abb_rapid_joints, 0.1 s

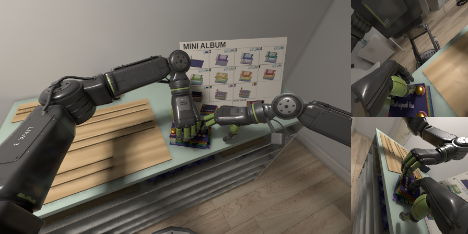R joints 77 56 -83 109 112 -43 -40, 439 -97 849, 7 26 -96, 18 95 27, 67, tips 15 6 124, 23 87 125, 6 88 125, -10 40 66, -21 39 59. L joints 85 15 -82 74 121 -102 -97, 411 24 867, -1 0 -100, 95 32 -1, 7, tips 16 -34 126, 21 -56 125, 4 -56 126, -13 -56 122, -28 -58 110. Torso joints 300. Base. Head 6 46. Camera 97 6 1271, 70 7 -71, 10 -100 0
T_ROB_R: MoveAbsJ [76.8,55.6,-82.7,109.0,111.6,-43.1,-40.1], vmax, fine, tool0;
T_ROB_R: g_MoveTo 66.8;
T_ROB_R: Set_thumb [15.2,5.8,124.4];
T_ROB_R: Set_index [23.3,87.3,125.3];
T_ROB_R: Set_middle [6.0,87.8,124.8];
T_ROB_R: Set_ring [-9.7,40.1,65.7];
T_ROB_R: Set_little [-21.1,38.8,59.5];
T_ROB_L: MoveAbsJ [85.2,15.3,-82.0,74.4,121.4,-101.9,-96.8], vmax, fine, tool0;
T_ROB_L: g_MoveTo 7.4;
T_ROB_L: Set_thumb [16.3,-33.5,125.5];
T_ROB_L: Set_index [21.0,-55.7,125.1];
T_ROB_L: Set_middle [4.1,-56.2,125.6];
T_ROB_L: Set_ring [-12.8,-56.0,121.9];
T_ROB_L: Set_little [-27.6,-58.1,109.6];
Set_torso [300.2];
Set_base [0.0,0.0,0.0];
Set_head [5.7,45.8];

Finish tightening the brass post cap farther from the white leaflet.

T_ROB_R: MoveAbsJ [77.2,54.5,-84.8,108.0,109.1,-44.8,-38.1], vmax, fine, tool0;
T_ROB_R: g_MoveTo 51.3;
T_ROB_R: Set_thumb [15.2,5.8,124.5];
T_ROB_R: Set_index [24.3,87.3,125.3];
T_ROB_R: Set_middle [5.6,70.6,125.0];
T_ROB_R: Set_ring [-9.8,40.3,65.5];
T_ROB_R: Set_little [-20.8,38.8,59.5];
T_ROB_L: MoveAbsJ [84.8,15.6,-82.3,73.8,121.0,-102.0,-97.1], vmax, fine, tool0;
T_ROB_L: g_MoveTo 16.3;
T_ROB_L: Set_thumb [20.6,-24.8,126.7];
T_ROB_L: Set_index [21.0,-55.6,125.0];
T_ROB_L: Set_middle [4.5,-55.7,125.0];
T_ROB_L: Set_little [-27.5,-57.4,109.6];
Set_base [-0.2,-0.2,0.0];
